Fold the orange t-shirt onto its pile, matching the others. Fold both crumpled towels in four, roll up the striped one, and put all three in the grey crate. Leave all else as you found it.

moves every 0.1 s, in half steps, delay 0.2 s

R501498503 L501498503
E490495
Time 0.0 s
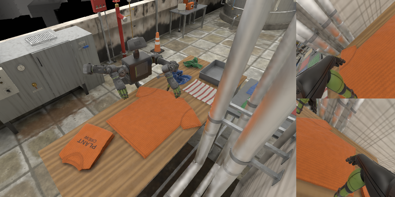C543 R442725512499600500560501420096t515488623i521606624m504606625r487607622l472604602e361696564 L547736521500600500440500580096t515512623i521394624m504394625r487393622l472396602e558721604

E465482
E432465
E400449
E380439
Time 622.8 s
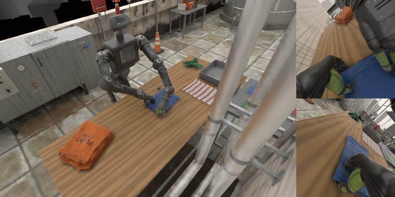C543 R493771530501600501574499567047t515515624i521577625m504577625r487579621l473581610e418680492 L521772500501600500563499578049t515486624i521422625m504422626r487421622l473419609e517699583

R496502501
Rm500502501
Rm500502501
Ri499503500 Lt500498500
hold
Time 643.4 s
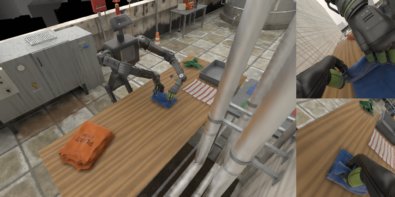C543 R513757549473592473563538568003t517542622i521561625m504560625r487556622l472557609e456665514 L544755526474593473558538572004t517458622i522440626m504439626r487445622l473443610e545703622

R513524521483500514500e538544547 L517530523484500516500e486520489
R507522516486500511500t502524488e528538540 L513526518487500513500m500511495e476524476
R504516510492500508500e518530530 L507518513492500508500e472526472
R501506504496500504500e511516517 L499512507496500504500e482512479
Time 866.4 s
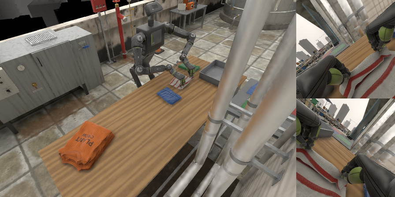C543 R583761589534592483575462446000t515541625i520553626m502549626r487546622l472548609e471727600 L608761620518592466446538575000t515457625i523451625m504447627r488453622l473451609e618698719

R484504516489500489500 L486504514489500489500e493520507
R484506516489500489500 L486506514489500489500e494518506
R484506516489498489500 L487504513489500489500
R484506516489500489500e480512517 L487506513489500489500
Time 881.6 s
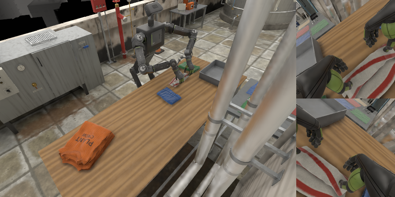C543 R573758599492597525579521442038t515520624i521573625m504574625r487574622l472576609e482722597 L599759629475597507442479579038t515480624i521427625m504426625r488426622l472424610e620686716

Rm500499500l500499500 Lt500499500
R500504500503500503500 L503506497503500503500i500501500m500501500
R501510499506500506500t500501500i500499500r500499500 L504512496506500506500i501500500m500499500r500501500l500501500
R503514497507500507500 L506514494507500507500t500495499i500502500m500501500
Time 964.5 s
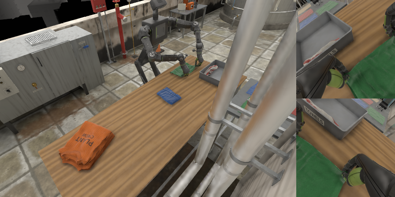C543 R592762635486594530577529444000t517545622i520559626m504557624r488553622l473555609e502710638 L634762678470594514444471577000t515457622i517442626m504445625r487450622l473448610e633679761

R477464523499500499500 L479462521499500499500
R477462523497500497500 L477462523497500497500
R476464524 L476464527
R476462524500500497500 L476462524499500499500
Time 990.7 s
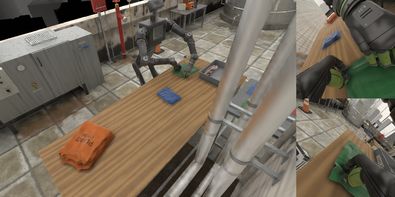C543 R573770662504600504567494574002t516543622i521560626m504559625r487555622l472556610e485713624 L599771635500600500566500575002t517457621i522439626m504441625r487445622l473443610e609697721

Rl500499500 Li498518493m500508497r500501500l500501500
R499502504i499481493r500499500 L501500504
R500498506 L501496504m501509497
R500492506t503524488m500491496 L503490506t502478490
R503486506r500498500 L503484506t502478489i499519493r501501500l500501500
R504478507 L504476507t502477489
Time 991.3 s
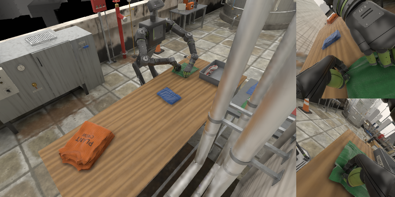C543 R573770662504600504567494574002t516542622i520560626m504559625r487554622l472555610e485713624 L599771636500600500566500575002t517457622i521439626m504441625r487445622l473444610e610696722

R506474508l500499500 L503472508m500509496r500502500
R507474510497500503500 L503472508499502501500
R507476510494500506500 L507474510497502503500i499520493l500501500
R509478511493500507500 L509476511497500503500e511488511
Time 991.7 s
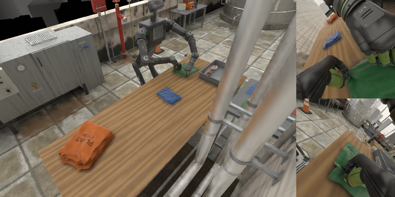C543 R574766663504600504567495574002t516543622i520560626m503558625r487553622l472555610e487711623 L600766637500600500566500575002t517457622i521439626m504441625r487447622l473445610e612694724

R510478513493500507500 L509476511497498503500t502476488i500520492m501510496r500501500e513488513
R510480513493500507500 L509478511497500503500i500520492e510492513
R509484511494500506500 L507482510497500503500l500501500e507496510
R506486508 L506486508497500503500
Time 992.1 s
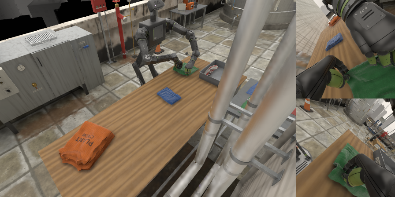C543 R576761665499600499567502574002t516542622i520560626m503558625r487553622l472554610e492708623 L602761639498600498566503575001t518457622i522440626m504442626r487447622l473446610e615691727

R503492506497500500500t503525488
L500496503i499520492
hold
Ri500480493
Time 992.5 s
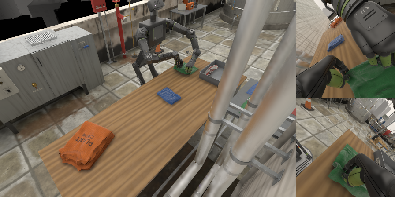C543 R577760666497600496567505574002t516542622i520560626m503558625r487553622l472554610e494707623 L604759640496600496566505575001t517457622i521440626m505442626r487448622l473447610e616691729

Ri500480492
Rm501491497
R497498503r500499500l500499500
Rt503526487
Ri501480492 L497498503
hold
Rm501491496
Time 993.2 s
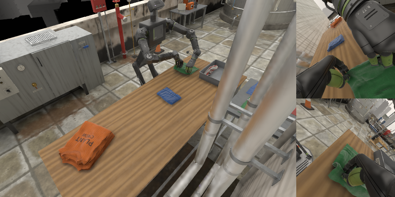C543 R577760666497600496567505574001t515542623i519560626m503557625r487552622l472553610e494707623 L604759640496600496566505575001t518457622i521440626m505442626r487448622l473447610e616691729

Rr500499499
hold
R501494504 L503492506
R507486510499500501500 L509482511499500501500
R511480514497500503500 L513474516
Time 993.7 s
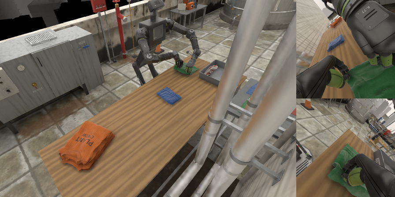C543 R577760666497600496567505574001t516542623i521559626m503557625r487551621l472553610e494707623 L604759640496600497566505575001t518457622i521440626m505442626r487448622l473447610e616691729

R513478518 L514474517499500501500
R513480518499500501500e525486503 L516478518499500501500
R514482517499500501500 L516480518497500503500
R514486517497500503500 L516480518497500503500
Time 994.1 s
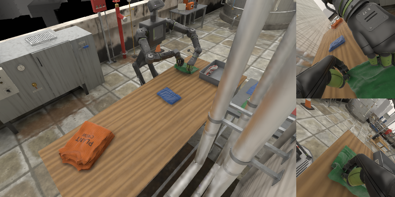C543 R580756669495600495567507574001t516542623i521559626m503557625r487551621l472553610e498706624 L607755643495600495566507575001t518457622i521440626m505442626r487448622l473447610e619689732

R516488518496500504500 L517484520497500503500
R517488520496500504500 L518484521496500504500
R517488520496500504500 L520486523496500504500
R517488520496500504500 L520488523496500504500
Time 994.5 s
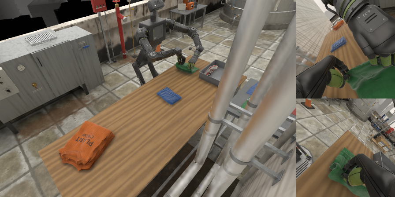C543 R584753673493599492567511574001t516542623i521559626m503557625r487551621l472553610e506703626 L611751647492599493566510575001t518457622i521440626m505442626r487448622l473447610e622688739

R517490523496500504500 L520490523496500504500e507500518
R513492518497500503500 L514492517496500504500
R506496508 L506494508
hold
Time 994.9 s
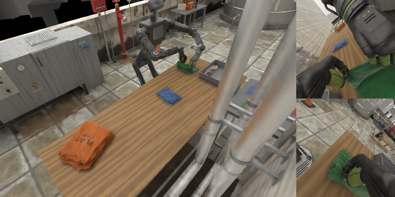C543 R588751677489599489566515573001t516542623i521559626m503557625r487551621l472553610e512701629 L616749652489599489565515574001t518457622i521440627m505442626r487448622l473447610e624688744

hold
hold
hold
R497498500 L497498500
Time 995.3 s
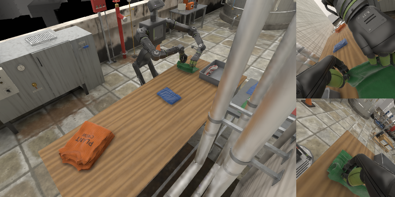C543 R588751677489599489566515573001t516542623i521559626m503557625r487551621l472553610e512701629 L616749652489599489565515574001t518457622i521440627m505442626r487448622l473447610e624688744

R496498499
hold
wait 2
R503500508497500503500 L503500506497500503500
R510502516494500506500 L510500516493500504500
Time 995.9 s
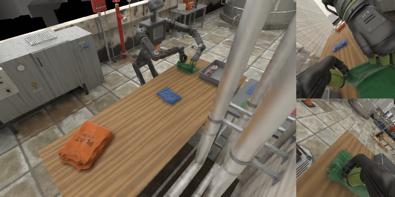C543 R588751677489599490566515573001t516542623i521559626m503557625r487551621l472553610e512701629 L616749652489599489565515574001t518457622i521440627m505442626r487448622l473447610e624688744

R518504521490500510500 L520504525490500507500
R523504525487500510500i499480492 L526506528489500511500r500501500
R524506530487500510500 L527510530489500514500
R523510528487500513500 L526512528487500513500
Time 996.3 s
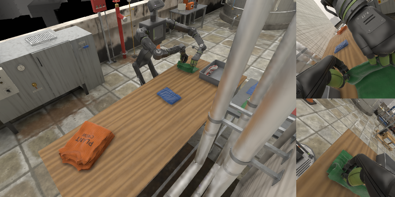C543 R592752681483597483565524572001t516542623i521559626m503557625r487551621l472553610e520699634 L619750656483597483564524573001t518457622i521439627m505442626r487448622l473447610e624692749

R521512524487500513500 L523514525489500511500
R520512523489500511500t503527487 L521514524489500511500
R518514524487500510500 L518516524489500511500
R517514523487500510500r500499500 L520518523489500511500
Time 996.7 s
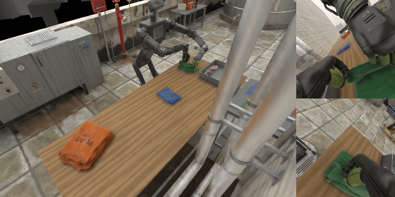C543 R596755685475594475563535570001t516542623i521559626m503556625r487551621l472553610e529698641 L624753661475594475562535570001t518457622i522439627m505442626r487448622l473447610e624697752

R517518523489500511500i499480492l500499500 L520520523489500511500
R516520521489500511500 L518522521489500511500
R514524520489500511500 L518526518489500511500
R516524518489500509500m501491496 L517528517489500511500e470532462
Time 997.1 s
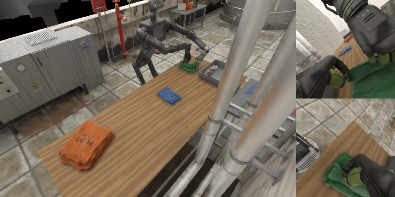C543 R601760691466588466558548565001t517542623i522559626m504556625r487551621l472552610e539697655 L630759666466588466558548566001t518456622i522439627m505441626r487448622l473447610e621704753

R510520516490500507500 L511524514492500509500
R504514510494500506500 L506518511494500506500
R500506506497500503500t502528486
L496498501
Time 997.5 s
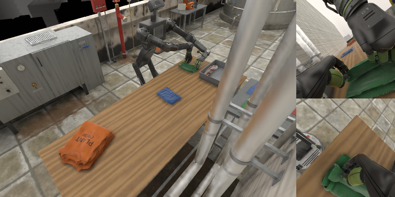C543 R604764693461583460555556562000t517542623i523558626m504556625r487551621l472552610e543697665 L633764669461583461554555563001t518456622i522439627m505441626r487448622l473447610e617709747

L496496501500500500500
L496496501
hold
hold
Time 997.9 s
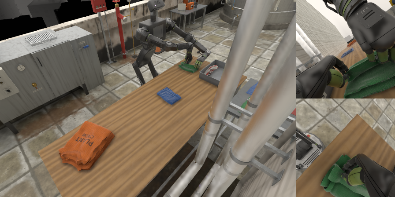C543 R604765694460582460555557561000t517542623i523558626m504556625r487551621l472552610e544697668 L633765669460582460554557563001t518456622i522439627m505441626r487448622l473447610e616709744

R497498503t502527487 L497498503t501477489
R499500504t501519491i497485494m500494497r500502500l500503500 L499498504t500485493i499516493m500507496r500498500l499497500
Rt499498499i498501498m500506499r500511501l500510500 L499498504t498505500i499502497m499496498r500489500l499490500
R497500500t498492501i499501499m500504500r500510500l500507500 L499498504t497511502i499500498m499497499l500490500
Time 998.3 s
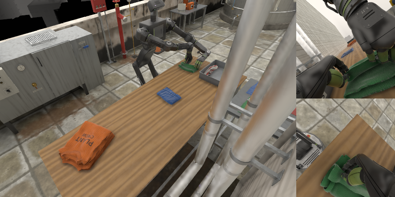C543 R604765694460582460555557562001t517542623i522559626m504556625r487551621l472553610e545697668 L633765670460582460554556563001t518456622i522439627m505441626r487448622l473446610e616709744

R497498500503500497500t499478501i500514499m501513500r500519500l500514500 L497498503504500496500t497523502i499488499m500487499r501483499l500487500
R497498500507500493500t500486501i500507500m500506500r500506500l501507500 L496496501507500493500t498516502i500492501m500494501r500494499l500493500
R496496499508500491500t500484500i500513500m500513500r500512500l501513500 L494496503507500493500t499516500i500488500m500489500r500491500l501490500
R496496499507500493500t500497500i500503500m500504500r500503500l500507499 L493496501507500493500t500504500i500496500m500496500l500493500
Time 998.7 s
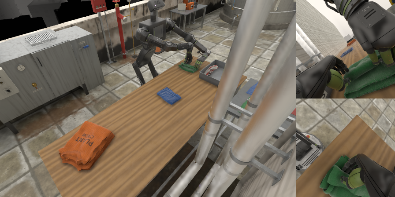C543 R605765695462584462556554563028t515525624i521568625m504567625r487568622l472567610e544698666 L634765670462584462555554564029t515475624i521431625m504431625r487431621l472432610e617709746

R496496499507500493500t500492500i500508500m500509500r500510500l500512499 L496494501507500493500t500507500i500492500m500492500r500490500l500489499
R496496499507500493500t500497500i500504500m500504500r500505500l500506500e490498479 L496494501506500492500t501504500i500496500r500494500l500493499
R496496499508500491500t500493500i500508500m500508500r501508500l500508500 L496494501507500490500t500506500i500493500m500493500r500493500l500493500
R496494499507500493500t500496500i500504500m500504500r501504500l500504500 L494494500508500491500t500504500i500496500l500496500
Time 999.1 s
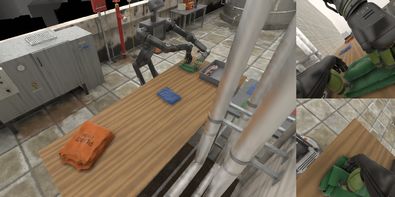C543 R605765695467588467559547566044t515517624i521576625m504576625r487577622l472579609e541698661 L634765670467588467558547567046t515484624i521423625m504423625r487423622l473421609e618708750

R496494499507500493500t500493500i500506500m500507500r500506500l501504500 L496492499507500493500t500506500i500494500m500494500r500494500l500497500
R496494499507500493500m500504500l500504500 L494494500507500493500t500505500r500495500l500496500
R496494499508500491500t500494500i500506500m500506500r500506500l501503500 L496494501507500493500t500506500i500494500m500495500r500494500l500496500
R496492499508500491500t500495500i500505500l500504500 L497492500507500493500t500505500m500496500l500497500
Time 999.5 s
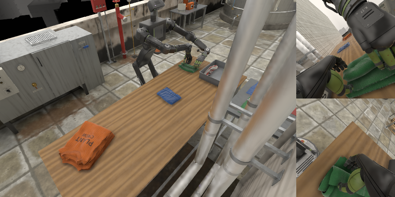C543 R604764694472592472561540568058t515511624i521583625m504583625r487584622l473585609e539699656 L634765670472592472561539569058t515490624i521416625m504416625r487416622l472415609e620706752

R496492499507500493500t500494500i500506500m500506500r500506500l500506499 L496490499507500493500t500505500i500495500m500495500r500495500l500494499
R497492500507500493500t500495500i500505500m500505500r500505500l500506498 L494488500507500493500t500505500i500496500m500495500r500495500l500494499
R497492500506500494500m500504500 L496490501507500493500i500496500m500496500
R497492500504500496500 L497492500504500496500i500498500
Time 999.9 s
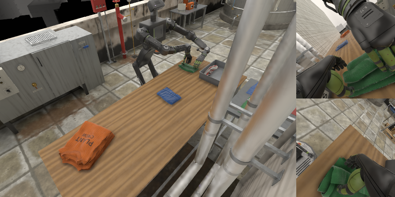C543 R604763695476594476563533570069t514505625i521589625m504589625r488589622l472591609e536700653 L634763670476594476562533571069t515495624i521411625m504411625r487410622l472409608e621705753

Rl499503499
Rt501499500
hold
hold
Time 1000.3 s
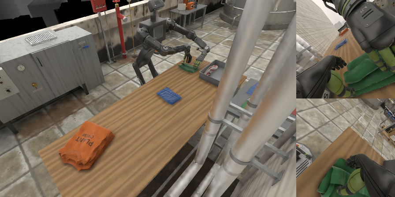C543 R605762695479595479564530571074t515502624i521591625m504592625r488592622l473592608e535701651 L634763670479595479563530572074t515498624i521409625m504408625r487408622l473408608e622703754

R496498499503500497500r500501500 L494498503503500494500l500498499
R494500494507500493500t500499500i500501500m500501500 L490498504506500492500t500501500i500499500m500499500r500499500
R494502492510500487500 L487498507510500490500
R496502493513500487500i500501500m500501500r500501499l500502499 L486498506514500486500i500499500l499496499
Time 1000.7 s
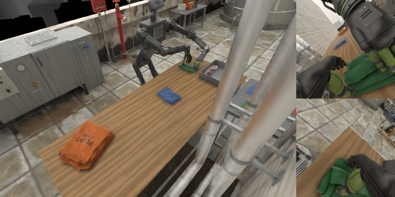C543 R605763694480596480564528571075t515502625i521591625m504592625r488592622l472593608e535701651 L634763671481596480564527572075t515498624i521408625m504408625r487408622l473409608e622703755

R496502493514500486500 L486500506516500484500
R496502493516500484500t500499500i500501500m500501500r500501500 L487500507514500486500t500501500i500499500m500499500r500499500
R497502494516500484500 L490500507514500486500
R497502497514500486500t500499500i500501500m500501500r500501500l499503499 L490500504514500486500i500499500m500499500l500499500
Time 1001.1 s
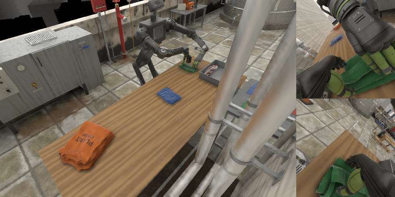C543 R605763693492599492567512574077t515501624i521593626m504593625r487593621l473592608e527706645 L631763672492599492566512574077t515499624i521407625m504407625r487407622l472405607e624699757

R497502497514500486500 L490502501514500486500
R497504497514500486500t500499500i500501500m500501500r500501500 L493504501516500484500t500501500i500499500m500499500r501499500
R497502497514500486500 L493502501516500484500
R497502500514500486500l500501500 L493500501514500486500
